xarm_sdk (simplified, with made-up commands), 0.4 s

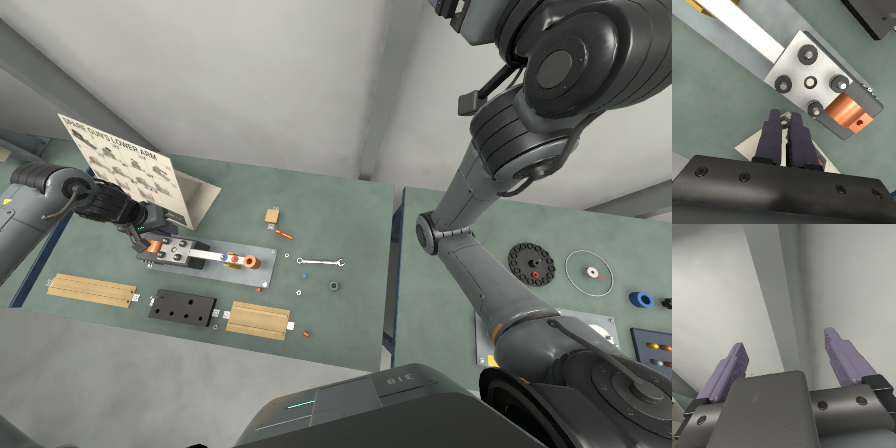R 538 -240 668, 99 0 -14, 0 -100 0, 94. L 502 436 174, 0 0 -100, -11 99 0, 12. Base. Camera 211 -11 821, 30 -7 -95, -21 -98 0
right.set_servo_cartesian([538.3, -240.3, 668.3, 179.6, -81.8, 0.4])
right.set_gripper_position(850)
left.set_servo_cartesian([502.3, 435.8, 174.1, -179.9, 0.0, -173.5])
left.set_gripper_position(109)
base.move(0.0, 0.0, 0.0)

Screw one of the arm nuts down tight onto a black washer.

right.set_servo_cartesian([538.3, -240.3, 668.6, 179.6, -81.9, 0.3])
left.set_servo_cartesian([489.6, 472.3, 174.8, -180.0, 0.0, -136.0])
left.set_gripper_position(0)
base.move(0.1, 0.1, 0.0)
